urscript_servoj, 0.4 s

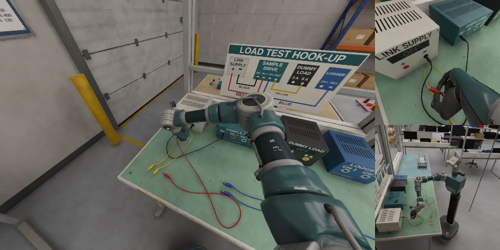R joints 92 27 -112 86 -113 78 -5, 641 -109 65, 46 28 -84, -11 -92 -37, 0, tips 19 36 106, 18 57 108, 7 45 63, -10 43 56, -22 41 51. Torso joints 727. Base. Head -16 42. Camera 135 -26 605, 71 -20 -67, -27 -96 0
servoj([1.5975, 0.4719, -1.9554, 1.4992, -1.9783, 1.3620, -0.0851])
rq_move(255)
set_thumb([0.019, 0.036, 0.106])
set_index([0.018, 0.057, 0.108])
set_middle([0.007, 0.045, 0.063])
set_ring([-0.010, 0.043, 0.056])
set_little([-0.022, 0.041, 0.051])
set_torso([0.727])
set_base([0.000, 0.000, 0.0000])
set_head([-0.2766, 0.7340])

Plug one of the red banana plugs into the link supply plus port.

servoj([1.5063, 0.3563, -1.8482, 1.2230, -1.8681, 1.3723, 0.1777])
set_thumb([0.021, 0.052, 0.097])
set_index([0.022, 0.043, 0.099])
set_ring([-0.011, 0.042, 0.056])
set_little([-0.021, 0.041, 0.051])
